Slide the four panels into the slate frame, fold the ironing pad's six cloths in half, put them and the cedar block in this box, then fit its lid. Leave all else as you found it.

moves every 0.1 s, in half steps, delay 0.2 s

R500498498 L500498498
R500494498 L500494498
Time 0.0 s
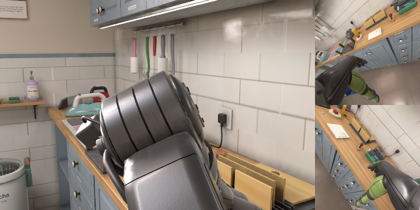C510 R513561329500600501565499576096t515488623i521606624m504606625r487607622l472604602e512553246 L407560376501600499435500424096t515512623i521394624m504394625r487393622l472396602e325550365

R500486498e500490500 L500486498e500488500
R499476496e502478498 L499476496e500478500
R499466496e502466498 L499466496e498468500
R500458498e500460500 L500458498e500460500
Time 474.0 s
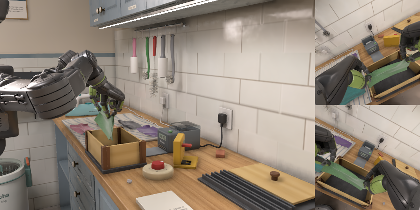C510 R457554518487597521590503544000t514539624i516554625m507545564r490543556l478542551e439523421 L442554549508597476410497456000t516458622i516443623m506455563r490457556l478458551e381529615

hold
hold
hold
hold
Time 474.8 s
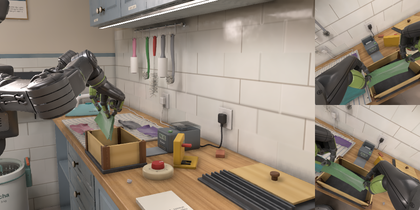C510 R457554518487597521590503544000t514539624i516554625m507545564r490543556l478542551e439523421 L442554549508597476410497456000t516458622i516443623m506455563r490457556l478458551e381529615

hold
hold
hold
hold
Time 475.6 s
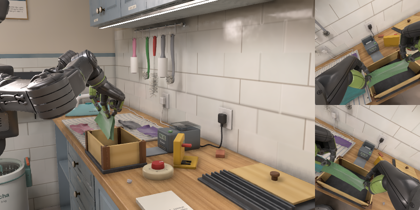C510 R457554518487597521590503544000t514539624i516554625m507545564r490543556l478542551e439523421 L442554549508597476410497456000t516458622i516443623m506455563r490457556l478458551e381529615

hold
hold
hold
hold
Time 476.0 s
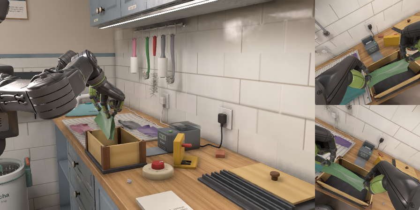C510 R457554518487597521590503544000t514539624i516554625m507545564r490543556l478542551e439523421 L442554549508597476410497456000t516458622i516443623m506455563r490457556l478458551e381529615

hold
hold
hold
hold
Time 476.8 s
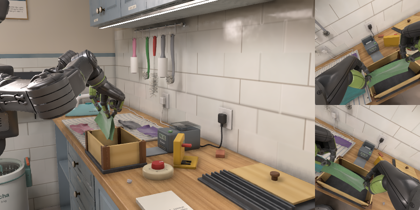C510 R457554518487597521590503544000t514539624i516554625m507545564r490543556l478542551e439523421 L442554549508597476410497456000t516458622i516443623m506455563r490457556l478458551e381529615

hold
hold
hold
hold
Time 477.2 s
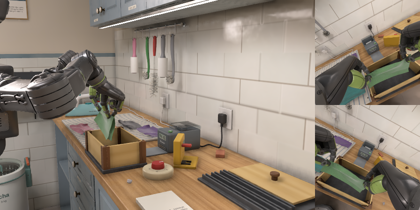C510 R457554518487597521590503544000t514539624i516554625m507545564r490543556l478542551e439523421 L442554549508597476410497456000t516458622i516443623m506455563r490457556l478458551e381529615

hold
hold
hold
hold
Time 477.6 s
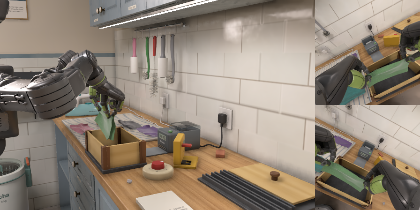C510 R457554518487597521590503544000t514539624i516554625m507545564r490543556l478542551e439523421 L442554549508597476410497456000t516458622i516443623m506455563r490457556l478458551e381529615

hold
hold
hold
hold
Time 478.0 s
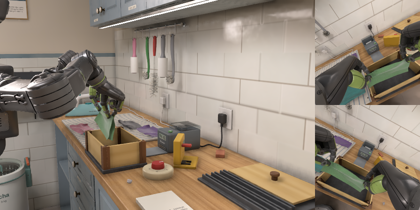C510 R457554518487597521590503544000t514539624i516554625m507545564r490543556l478542551e439523421 L442554549508597476410497456000t516458622i516443623m506455563r490457556l478458551e381529615

hold
hold
hold
R496504501 L496504501
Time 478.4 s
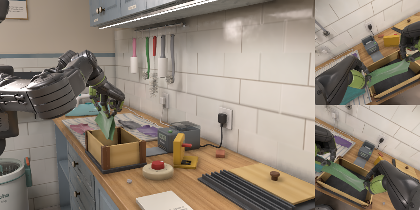C510 R457554518487597521590503544000t514539624i516554625m507545564r490543556l478542551e439523421 L442554549508597476410497456000t516458622i516443623m506455563r490457556l478458551e381529615

R496510501 L496510501
R496518501 L496518501
R496526501500498500500 L496526501
R496534501 L494534501
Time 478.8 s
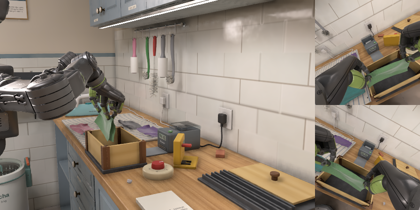C510 R457557518487597521590503544000t514539624i516554625m507545564r490543556l478542551e439524421 L442557549508597476410497456000t516458622i516443623m506455563r490457556l478458551e380531615

R496540499e493504493 L494540501
R496542499e493502493 L496542499
R494542501 L496542501
R494542501500500498500 L494540501
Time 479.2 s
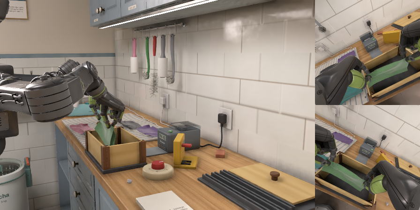C510 R457565518486597521589503545000t514539624i516554625m507545564r490543556l478542551e437525420 L441565549508597476410497456000t516458622i516443623m506455563r490457556l478458551e379536616

R494540503 L494534501502498500500
R494534503499500496500 L494528501
R494528503 L494522501502500498500
R494520503 L494516503
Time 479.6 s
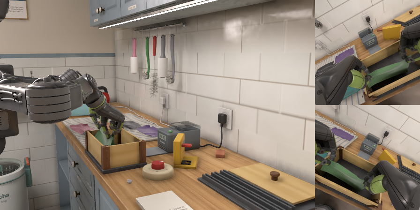C510 R456575518488597521589501545000t514539624i516554625m507545564r490543556l478542551e438526420 L441574549508597477411497455000t516458622i516443623m506455563r490457556l478458551e378541616

R494514503 L496510503
R496506501502500498500 L496502501502500500500
hold
L498498500
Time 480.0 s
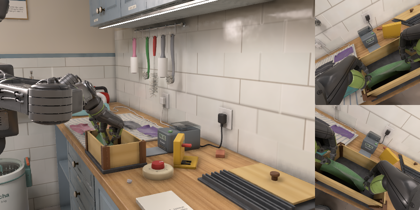C510 R456578518489597521589500545000t514539624i516554625m507545564r490543556l478542551e438527420 L440576549509597478411498455000t516458622i516443623m506455563r490457556l478458551e378542616

hold
hold
hold
hold
R498498502
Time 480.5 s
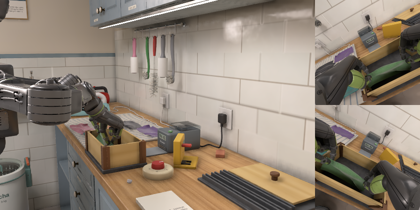C510 R456578518489597521589500545000t514539623i516554625m507545564r490543556l478542551e438527420 L441576549509597479411498455000t516458622i516443623m506455563r490457556l478458551e378542616

R499502504500500498500 L498500500500500498500
R501504504501500496500 L500500502502500498500
R501506504501500496500 L500502502502500498500
R501506504501502494500 L500502502501500496500
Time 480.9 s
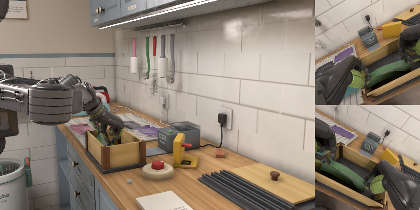C510 R456579519490597522589499545000t514539623i516554625m507545564r490543556l478542551e438527420 L441577549510597479411499455000t516458622i516443623m506455563r490457556l478458551e378542616

R501506504501500494500 L500502502501500496500
R501506506501500496500 L501502504501500496500
R503508506501500496500 L501502504504500497500
R503508506503500493500 L501502504504500497500
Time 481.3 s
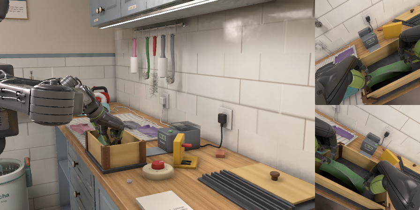C510 R457581520494597523589495545000t514539623i516554625m507545564r490543556l478542551e439528421 L442577550512597480411502455000t516458622i516443623m506455563r490457556l478458551e377543616

R503506504503500493500 L500502502
R501506504501500494500 L500502502501500496500
R501506506501502494500 L500502502
R501506506501502494500 L501502504501502496500
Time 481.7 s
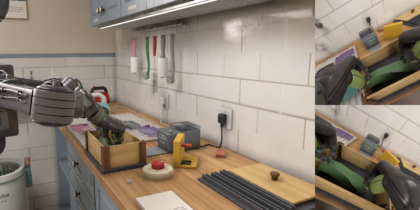C510 R458583521498597524589491545000t514539623i516554625m507545564r490543556l478542551e439529422 L443578550514597482411505455000t516458622i516443623m506455563r490457556l478458551e377543616

R503508506501500494500 L501502504
R503508504501500496500 L500502502502500498500
R503504504503500495500 L501502504504500497500
R503504506503500493500 L503500504
